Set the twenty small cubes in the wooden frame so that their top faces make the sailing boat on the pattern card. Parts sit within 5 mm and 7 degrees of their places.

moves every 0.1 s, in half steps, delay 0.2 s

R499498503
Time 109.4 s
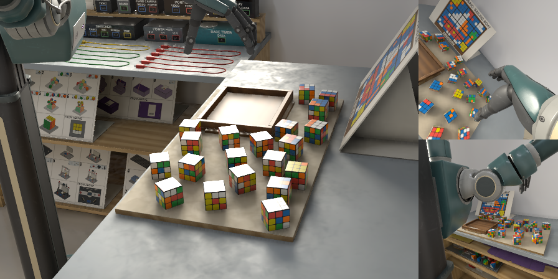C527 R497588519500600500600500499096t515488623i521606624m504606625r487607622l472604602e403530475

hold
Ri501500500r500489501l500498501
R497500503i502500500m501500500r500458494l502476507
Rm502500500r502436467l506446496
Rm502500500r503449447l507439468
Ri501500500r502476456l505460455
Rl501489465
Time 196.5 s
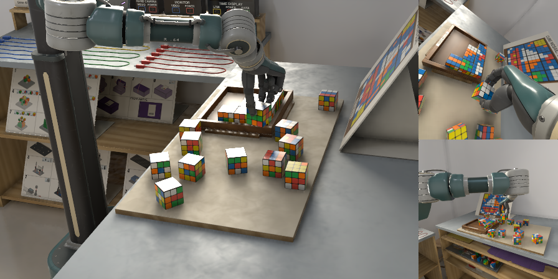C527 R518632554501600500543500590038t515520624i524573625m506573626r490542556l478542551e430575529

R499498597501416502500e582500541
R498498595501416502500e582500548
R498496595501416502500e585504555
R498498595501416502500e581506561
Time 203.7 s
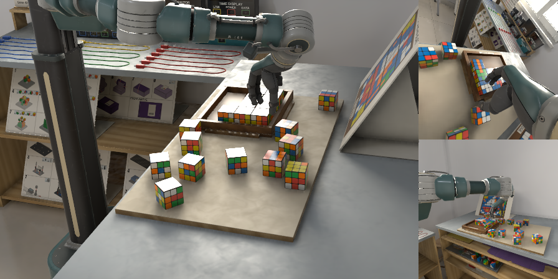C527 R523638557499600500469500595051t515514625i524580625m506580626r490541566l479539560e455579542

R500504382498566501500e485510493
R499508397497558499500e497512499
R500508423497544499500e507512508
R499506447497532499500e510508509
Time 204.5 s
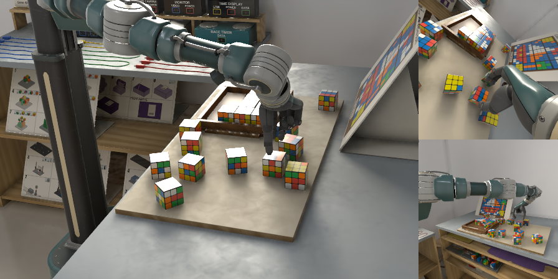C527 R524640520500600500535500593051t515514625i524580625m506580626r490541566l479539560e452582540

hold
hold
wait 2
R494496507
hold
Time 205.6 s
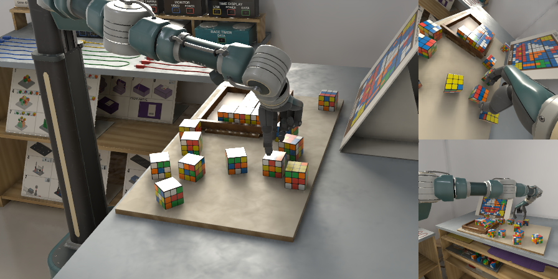C527 R523640520500600501536500593051t515514625i524580625m506580626r490541566l479539560e452582540

R496534506498498501500
R498532505
R496524506
R496514506t500503500i500497500m500497500
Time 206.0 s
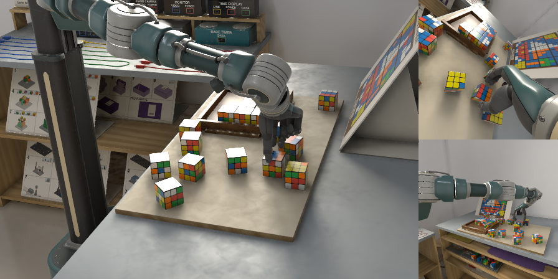C527 R523646520499600500536500593051t515514625i524580625m506580626r490541566l479539560e454585542

R495506504t500505500i500495500m500495500
R498502505t500505500i500495500m500495500
R498500505t500505500i500495500m500494500
Rt500504500i500495500m500495500
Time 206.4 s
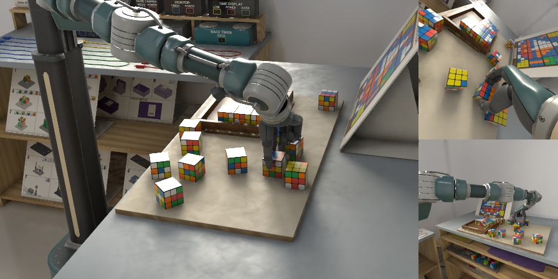C527 R524649520499600500536500593043t515518625i524576625m506576626r490541566l479539560e455587543

Rt500502500i500499500m500499500
Rt500506499i499498500m500498499r500500499l500500499
Rt501511498i499496499m500496498r500500497l501500497
R496488506t501511498i499495499
R496472506t501512498i500493499m500493499r500500497l501501497
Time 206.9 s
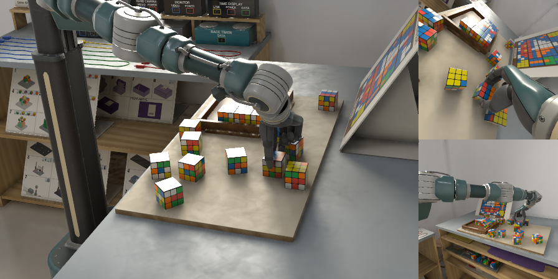C527 R524649520499600500536500593039t515520625i524574626m506574625r490541565l479539559e455587544

R496448506m500493499r500500497l501500497
R495432504l500500498
R495430510r500500497l500500498
R493442522e475468480
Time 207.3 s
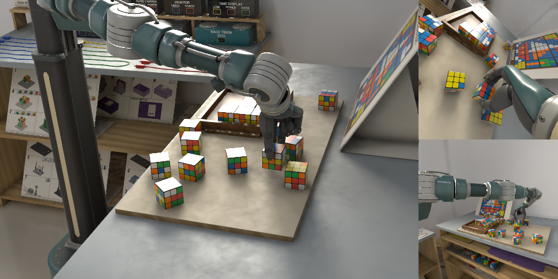C527 R523642520499600500535500593038t515520624i524573626m507573626r490541561l479539555e453584541

R489462543m499494498r500501497l500501498e453472471
R483480567
R477494590501500497500
R473498609r499501498l500501498
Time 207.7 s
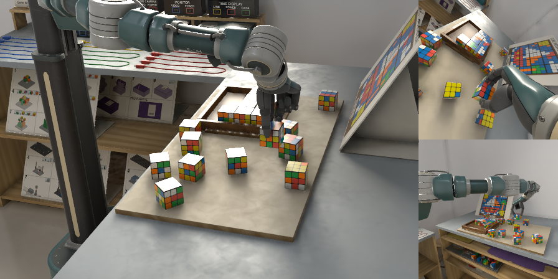C527 R522633526499600499535501594038t515520625i524573626m506573626r490541558l479540553e446577536

R470498618
R470498623
R471498620502498499500e472490489
R470498618e483488494
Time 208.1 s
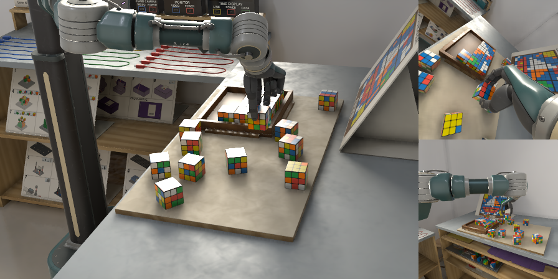C527 R517632547500600499535501594038t515520625i524573626m506573626r490542556l478541551e433576530

R470498618e492490497
R471500620e497496499
R471504614e505496502
R475506604
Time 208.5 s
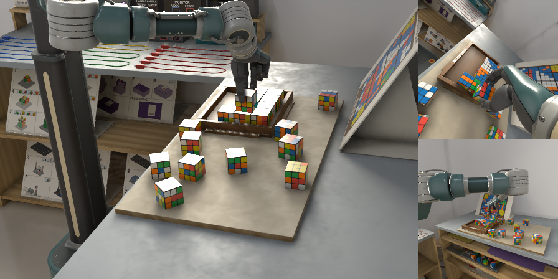C527 R511632570500600500535500594038t515520625i524573626m506573625r490542556l478541551e428574528

R478506583
R484506564502498499500
R488502541
R494502524
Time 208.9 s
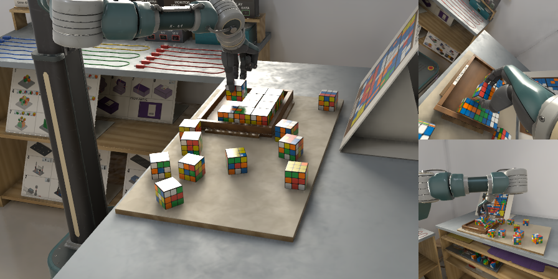C527 R506634589500600500535500594038t515520625i524573626m506573625r490542556l478541551e430573529

R497500510
hold
hold
hold
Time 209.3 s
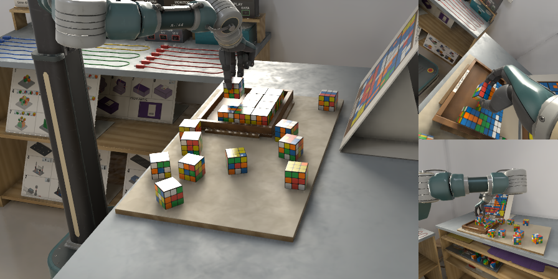C527 R505634593500600501534499594038t515520625i524573626m506573625r490542556l478541551e431574529

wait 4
R500500500
hold
hold
hold
R500504504497500503500
R498512507498498505500
R498530507497498503500
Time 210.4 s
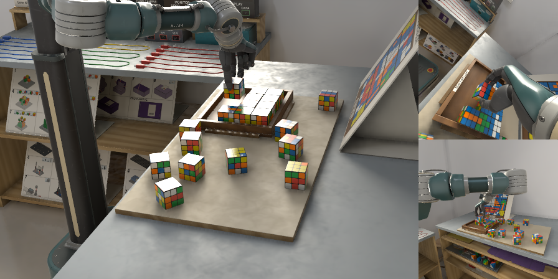C527 R506634593500600501534499594038t515520625i524573626m506573625r490542556l478541551e431574529

R498544505
R501548502e508518503
R504542500e508514503
R506532500
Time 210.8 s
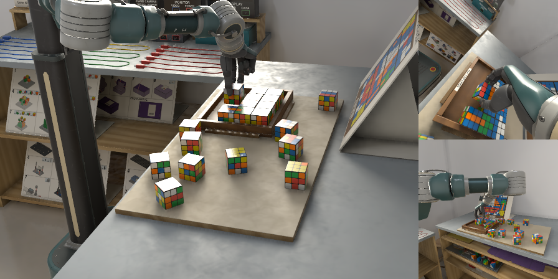C527 R505641594498600499533502594038t515520625i524573626m506573625r490542556l478541551e434577530

R504520500t500509498i499495499m500496499r500501500
R501508502t500503500i500498500m500499500
Rt500499500i500501500m500501500r500499500
Rt500499500i500502500m500501500r500499500
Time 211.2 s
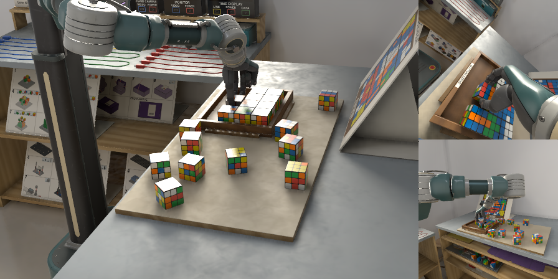C527 R507647593498600499533502594038t515520624i524573626m506573626r490542556l478541551e435578531

Rt500499500i500502500m500502500
Rt500498500i500503500m500503500
Rt500496500i500504500m500504500r500500501l500499501
Rt500497500r500498503l501498503
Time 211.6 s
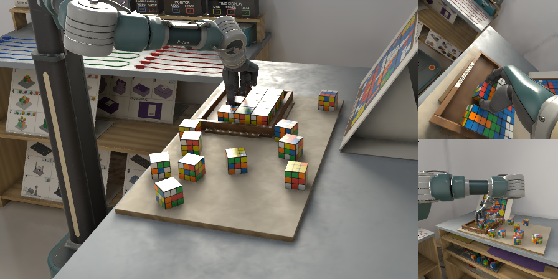C527 R507647593498600499533502594042t515518625i524575626m506574626r490542556l478541551e435578531

Rr500499506l500499505
Rr500499504
R499498503498500501500r500500503l500500502
R500494506485500506500r500500502l501500502
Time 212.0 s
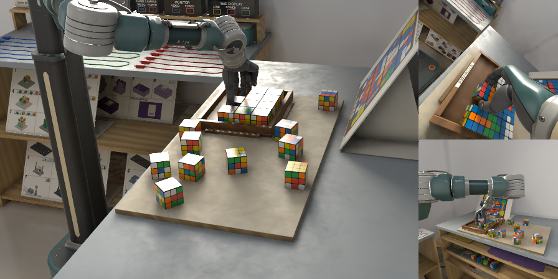C527 R507647593498600499533502594048t515515625i524578626m506578626r490540559l478539554e435578531

R504490509470500511500r500500502
R504486511462500512500r500500502
R502488506464500512500r500500502l500500502
R496492495478500509500r500500502e522472513
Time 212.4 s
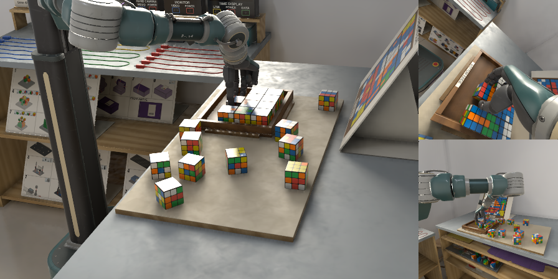C527 R507646593494599490533512594049t515515625i524579626m506578626r490540563l479540557e439575532

R492496484r500500502e497486499
R490500478l500500501e486496492
R490500480
R495498487
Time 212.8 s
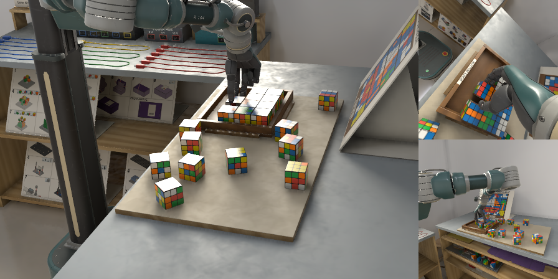C527 R506645592488596473532529590049t515515625i524579626m506578626r490540565l478540559e445569536

R495498493
R497500497
hold
hold
